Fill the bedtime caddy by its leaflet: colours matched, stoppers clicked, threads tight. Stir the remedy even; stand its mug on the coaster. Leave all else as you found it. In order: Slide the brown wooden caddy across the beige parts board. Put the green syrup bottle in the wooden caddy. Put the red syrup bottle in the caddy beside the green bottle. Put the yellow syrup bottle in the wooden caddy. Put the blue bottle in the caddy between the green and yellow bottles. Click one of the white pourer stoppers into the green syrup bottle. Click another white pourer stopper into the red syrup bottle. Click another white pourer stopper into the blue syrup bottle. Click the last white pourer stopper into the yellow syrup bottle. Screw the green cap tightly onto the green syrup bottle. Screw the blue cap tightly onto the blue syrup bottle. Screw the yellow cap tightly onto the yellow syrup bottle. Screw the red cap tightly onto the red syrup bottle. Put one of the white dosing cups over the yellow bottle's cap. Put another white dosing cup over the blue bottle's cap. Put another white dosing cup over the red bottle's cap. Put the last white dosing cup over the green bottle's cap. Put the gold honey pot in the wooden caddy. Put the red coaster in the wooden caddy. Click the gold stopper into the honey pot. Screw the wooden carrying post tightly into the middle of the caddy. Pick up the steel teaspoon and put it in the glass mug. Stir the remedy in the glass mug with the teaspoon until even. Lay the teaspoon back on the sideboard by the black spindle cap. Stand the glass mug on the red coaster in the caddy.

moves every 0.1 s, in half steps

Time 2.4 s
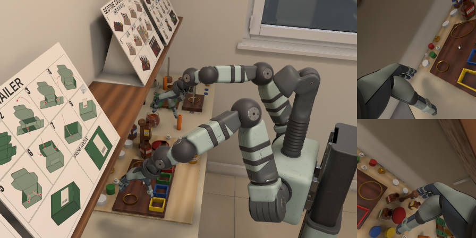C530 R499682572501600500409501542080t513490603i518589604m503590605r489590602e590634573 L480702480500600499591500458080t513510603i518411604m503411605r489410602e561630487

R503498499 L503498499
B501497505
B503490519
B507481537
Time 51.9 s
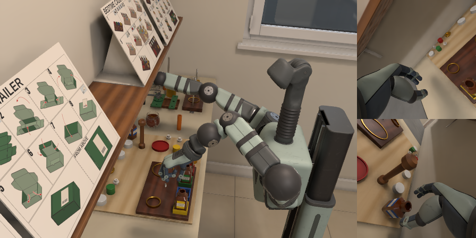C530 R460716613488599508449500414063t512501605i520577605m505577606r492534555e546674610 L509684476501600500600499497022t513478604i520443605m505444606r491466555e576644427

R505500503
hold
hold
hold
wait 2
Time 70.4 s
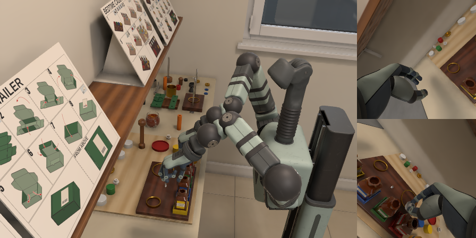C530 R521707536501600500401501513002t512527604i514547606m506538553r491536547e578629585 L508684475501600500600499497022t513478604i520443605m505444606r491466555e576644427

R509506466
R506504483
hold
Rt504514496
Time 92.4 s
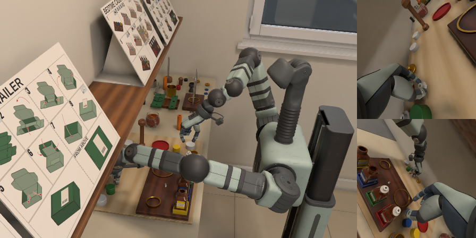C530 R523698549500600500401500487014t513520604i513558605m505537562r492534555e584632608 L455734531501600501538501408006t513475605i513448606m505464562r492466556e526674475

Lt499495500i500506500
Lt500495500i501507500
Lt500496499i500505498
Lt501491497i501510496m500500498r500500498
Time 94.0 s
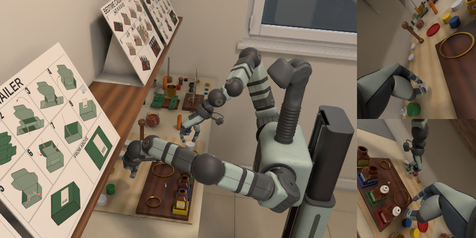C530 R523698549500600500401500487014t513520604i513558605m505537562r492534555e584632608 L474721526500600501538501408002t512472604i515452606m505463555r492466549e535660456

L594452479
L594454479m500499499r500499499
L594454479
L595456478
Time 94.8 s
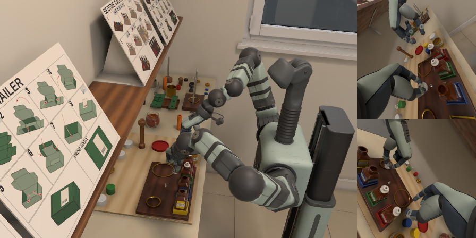C530 R523698549500600500401500487014t513520604i513558605m505537562r492534555e584632608 L513705516500600501539501408003t512472604i515452606m505462553r492464547e556652432

L547506491499500497500
L528504496
L514502499
hold
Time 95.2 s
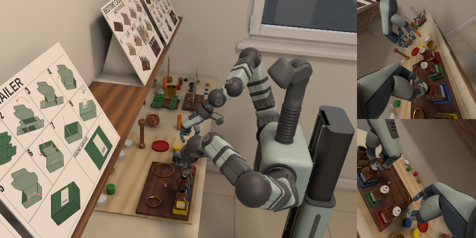C530 R523698549500600500401500487014t513520604i513558605m505537562r492534555e584632608 L520707514501600500539500408003t512472604i515452606m505462553r492464547e559652428

hold
hold
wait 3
L504504498502500508500
L505508496502502515500
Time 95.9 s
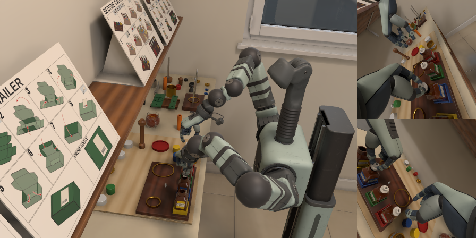C530 R523698549500600500401500487014t513520604i513558605m505537562r492534555e584632608 L520707514499600501539501408003t512472604i515452606m505462553r492464547e560653428

L505510496502502513500
L503512499500500507500
L502510501
hold
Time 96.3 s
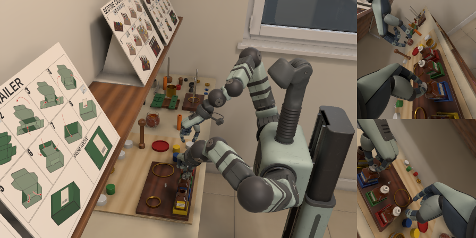C530 R523698549500600500401500487014t513520604i513558605m505537562r492534555e584632608 L520709513492600501538504408003t512472604i515452606m505462553r492464547e560654426

hold
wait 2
L502508501
L502518501
L502522501
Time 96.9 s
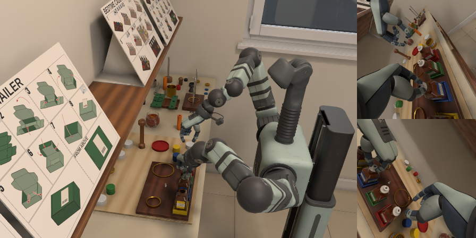C530 R523697549500600500401500487014t513520604i513558605m505537562r492534555e584632608 L520710513492600502538505408003t512473604i515452606m505462553r492464547e560655426

R500500500 L503528499
L503530499
L501526498
L501514498
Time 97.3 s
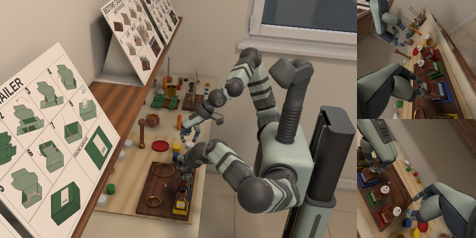C530 R524698549500600500401500487014t513520604i513558605m505537562r492534555e583632608 L520711514491600502538506408003t511473604i515452606m505462553r492464547e560655426

L503504499
L503494499
L503486499
L503486499
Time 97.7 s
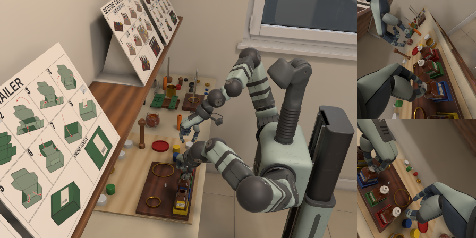C530 R523698549501600500401501487014t513520604i513558605m505537562r492534555e584632608 L520710513492600501538504408003t512473604i515452606m505462553r492464547e560654426

hold
hold
L502496501
hold
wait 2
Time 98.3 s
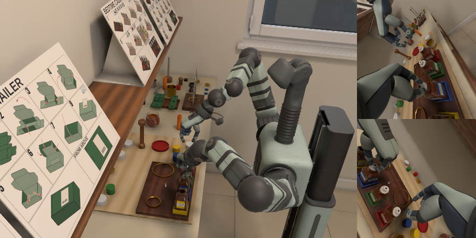C530 R523698549500600500401500487014t513520604i513558605m505537562r492534555e584632608 L520709513492600501538504408003t512473604i515452606m505462553r492464547e561654426

L503504502t502488497i501511496m500500501
L502510501t502495499i500503498m500501504r500501503
L502508501t501504500i499493499m500501507r500503506
Lt500507500i498491499m500499506r500503506
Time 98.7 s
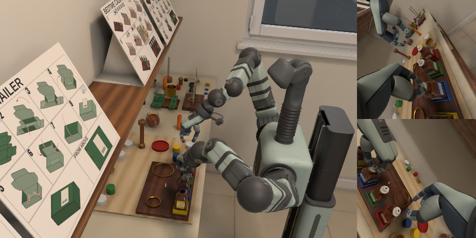C530 R523698549500600500401500487014t513520604i513558605m505537562r492534555e584632608 L520710513492600501538504408005t513474604i514449605m505463558r492467551e560654426

Lt500508500i498490500m500500505r500500505
L502496501i499495500r500499503
Lt500502500m500501502r500499502
hold
Lt500499500
hold
Lt500503500i499497500
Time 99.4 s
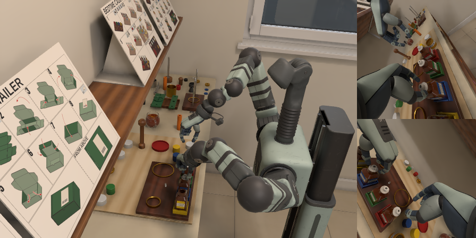C530 R523698549500600500401500487014t513520604i513558605m505537562r492534555e584632608 L520710513492600501538504408014t512480604i513442605m505464562r492466555e560654426

L495494497t500504500i499496500
L485488491499498502500
L470486484498498503500
L456490483498498503500e489506503
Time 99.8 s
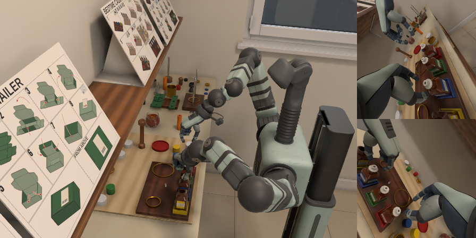C530 R523698549500600500401500487014t513520604i513558605m505537562r492534555e584632608 L516708511491600501539504408020t512483604i512438605m505464562r492466555e560654426

L434500489497496505500e474506517
L416510496496496507500
L405518504493496508500
L402524509493494508500
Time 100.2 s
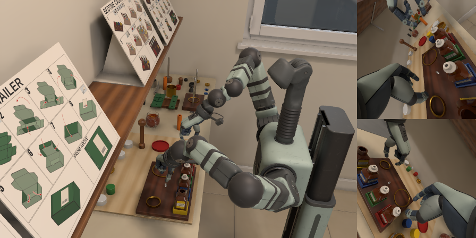C530 R523698549500600500401500487014t513520604i513558605m505537562r492534555e584632608 L499710510487599498541503409020t512483604i512438605m505464562r492466555e553654432

L404526512495494509500
L403528514496496507500
L403528514496496507500
L403530514495494509500
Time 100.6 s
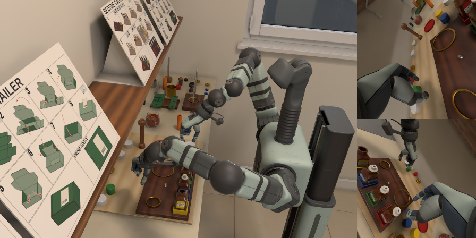C530 R523698549500600500401500487014t513520604i513558605m505537562r492534555e584632608 L474717513483598493544501410020t512483604i512438605m505464562r492466555e540656448

L404528512495494509500
L404528512495494509500
L403528514495496509500
L408526513495496509500
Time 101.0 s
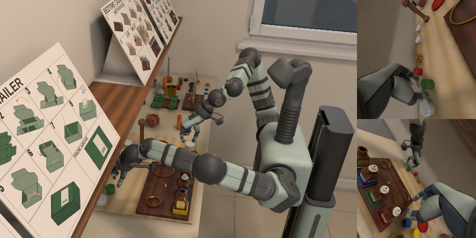C530 R523698549500600500401500487014t513520604i513558605m505537562r492534555e584632608 L455723516479597489547500412020t512483604i512438605m505464562r492466555e533661460

L421522511496496507500
L437518509497496505500
L457512505
L475506503498498503500
